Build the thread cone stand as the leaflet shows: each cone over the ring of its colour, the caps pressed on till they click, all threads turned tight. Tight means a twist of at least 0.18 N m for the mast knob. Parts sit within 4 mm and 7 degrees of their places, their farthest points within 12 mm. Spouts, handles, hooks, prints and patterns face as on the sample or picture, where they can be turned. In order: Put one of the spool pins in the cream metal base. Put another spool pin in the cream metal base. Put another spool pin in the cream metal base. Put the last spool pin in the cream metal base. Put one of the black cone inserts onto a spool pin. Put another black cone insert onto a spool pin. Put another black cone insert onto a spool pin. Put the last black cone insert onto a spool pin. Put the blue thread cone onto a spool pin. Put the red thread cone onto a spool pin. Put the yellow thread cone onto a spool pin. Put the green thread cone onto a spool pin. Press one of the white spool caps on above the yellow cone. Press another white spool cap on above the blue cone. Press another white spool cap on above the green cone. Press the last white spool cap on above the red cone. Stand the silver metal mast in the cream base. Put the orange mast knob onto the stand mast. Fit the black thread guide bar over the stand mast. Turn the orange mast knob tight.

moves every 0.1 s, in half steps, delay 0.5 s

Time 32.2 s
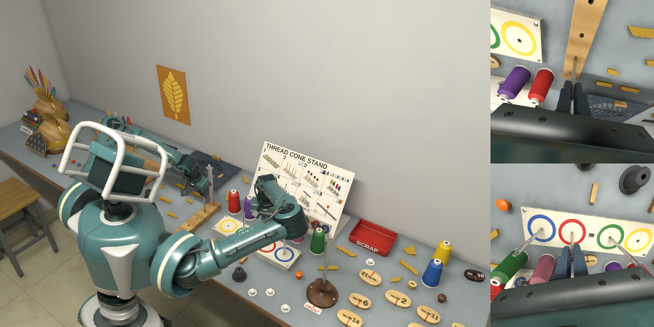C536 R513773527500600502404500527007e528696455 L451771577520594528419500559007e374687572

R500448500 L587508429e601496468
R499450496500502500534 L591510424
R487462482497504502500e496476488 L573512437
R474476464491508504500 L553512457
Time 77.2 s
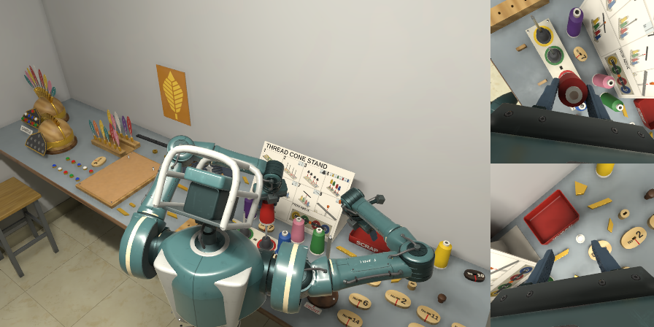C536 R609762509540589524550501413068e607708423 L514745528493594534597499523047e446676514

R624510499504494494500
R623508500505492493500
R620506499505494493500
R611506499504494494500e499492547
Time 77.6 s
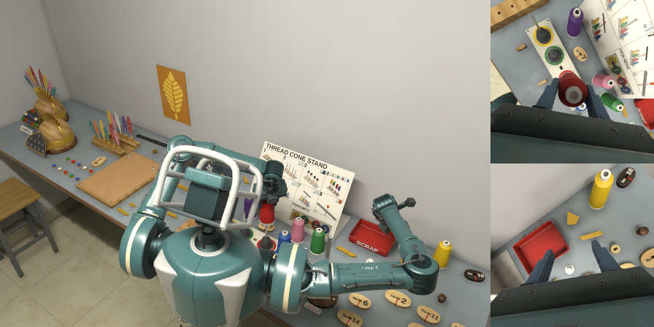C536 R637764508543586528554500416068e607710418 L515745528493594534597499523047e446675514

R587504500e496492546
R562498503503498496500e496500538
R529500504
R509498505
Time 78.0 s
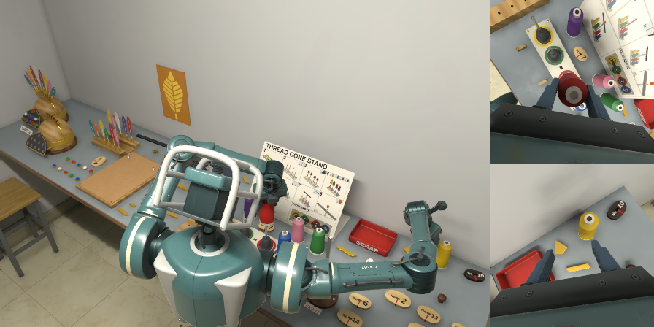C536 R664766507545583532558500418068e607711422 L515745528493594534597499523047e446675514

hold
hold
hold
hold
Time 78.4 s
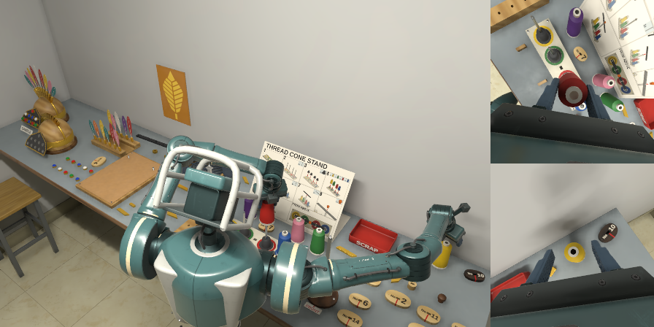C536 R678767507546582534559500419068e606710430 L515745528493594534597499523047e446675514

R499520503 L500520500501500502500
R500540504 L499542498
R502554504 L502566499
R502554504 L500580500502500499500
R500550500 L500588500
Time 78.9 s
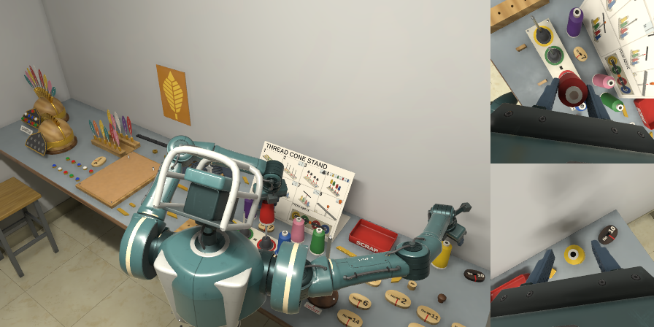C536 R678767508546582534559500419068e606710430 L515745528493594534597499523047e446675514

R500540500500498500460 L500586500
R500524500500498500460 L500576500
R500508500500500500460 L500562500
R500500500500500500460 L499546498
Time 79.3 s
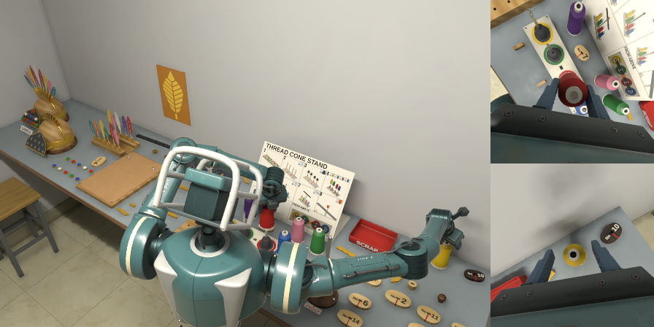C536 R678776508546582534559500419068e606714433 L515755528492594534597500523047e449680515

R500498500500500500490 L501530497
R500498500500500500490 L500514500
R500498500500500500490
hold
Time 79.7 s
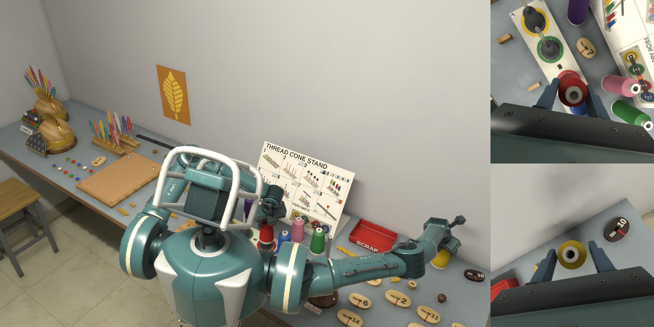C536 R678783509546582534560500420049e606716434 L514773529492593535597500523047e453689518

hold
hold
hold
L500500500500500500500
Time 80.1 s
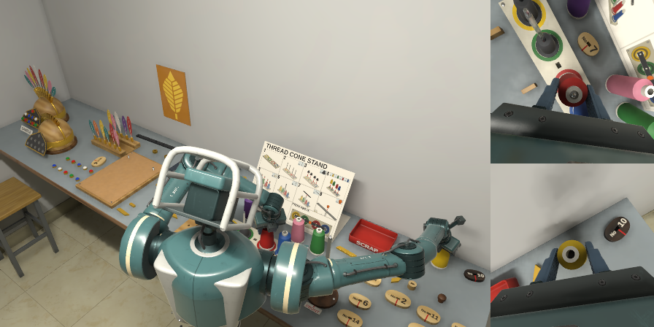C536 R678783509546582534560500420047e606716435 L515778528493593535597499523047e454690518

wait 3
R500474500 L500500500500500500511
R496446502 L500498500500500500518
R476426510500494500500 L500480500498500501500
R449420518500488500500 L497456499
R418426529500486500500 L496436500501502502500
R395438536501484502500 L491424495500508500469
R383450539501480502500 L474414488500520500500
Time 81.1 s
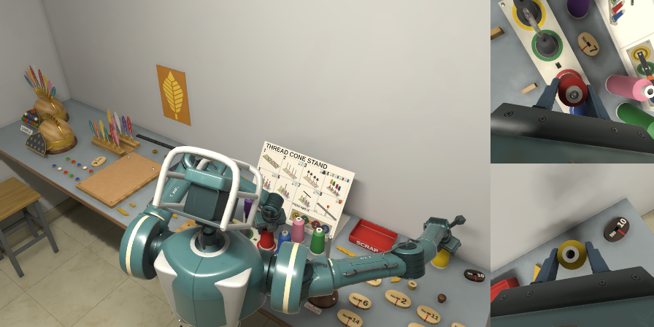C536 R678779509546582534560500420047e606714433 L515778528493593535597499523053e454690518

R377458540500480500500 L452412479501530502500
R372462538500480500500e499488494 L432414471503536501500
R371466537501480502500e498482501 L423420466502540499500
R373472536499478503500 L418426464500542500500
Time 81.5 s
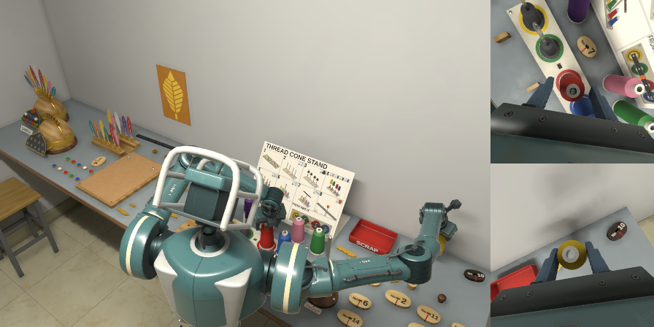C536 R665763513543582538566500425047e607710424 L514767528492593535598500521065e450684517

R370474535498480501500 L415430464501544502500
R370474535500480500500 L414432462501544502500
R371476532500482500500 L414434460501542502500
R372478529501486502500e492470542 L412436461501542502500
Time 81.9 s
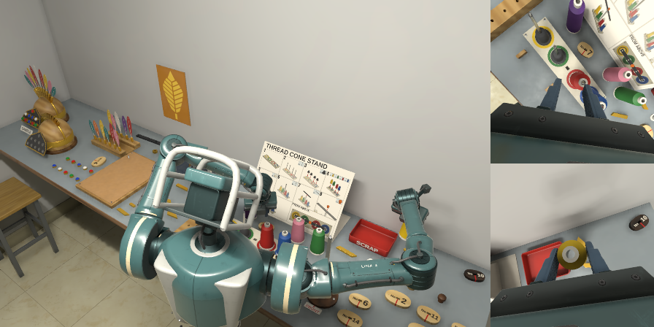C536 R639754521538581544576500436047e606707422 L503749523501593537600499499034e430672516

R371480528501492502500e486462554 L413436463501542502500
R371480528500496500500e482460562 L414438462500538500500
R372482525e473458573 L420444464500534500500
R372482525 L437456471498526501500
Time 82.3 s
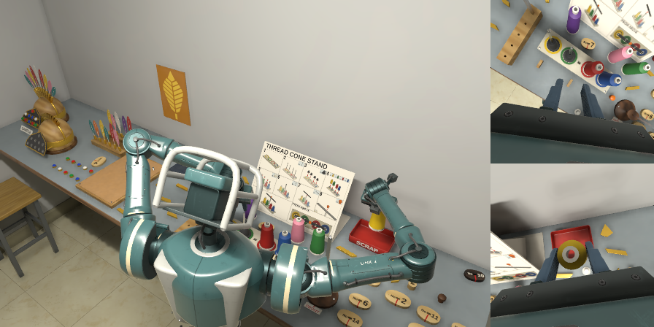C536 R611748528531582549585499448047e606704427 L485734515513592536594500467034e404668513

R370482526 L456468479498518501500
R371486528 L478484491
R373488527e438460586
R373488527e428460584 L500500500
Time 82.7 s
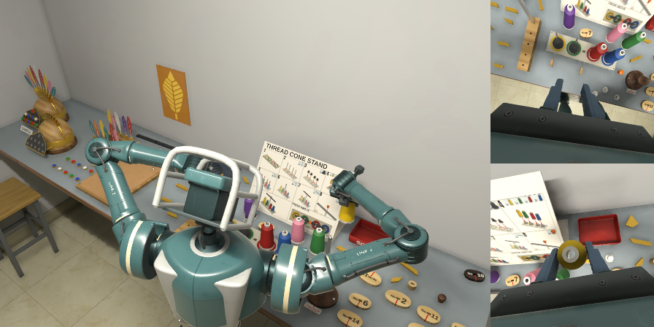C536 R583744533528582550588500452047e602695440 L467720506523592532580500441034e379674504

R370488526e421468583
R371492528e413478581
R371496528e405484575 L500500500500502500500
R370496530503500501500e397488568
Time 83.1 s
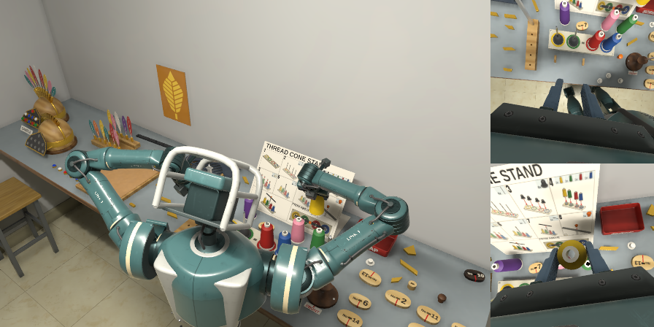C536 R555741538528582550588500452047e591687459 L459714503527592529573500432034e372678501

R370498530 L500500500500500500500
R371502532
R374504533
R378508533
